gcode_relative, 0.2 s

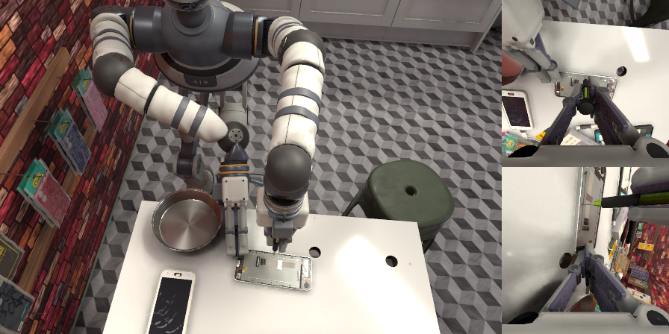R 579 156 23, 82 11 -55, 55 8 83, 0. L 582 234 88, 0 0 -100, -7 100 0, 10. Camera 891 196 745, -59 -3 -81, -8 100 2

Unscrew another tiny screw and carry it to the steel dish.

T2 G91 G1 X1.0 Y0.7 Z0.0 A0.0 B0.3 C23.6 S0.3
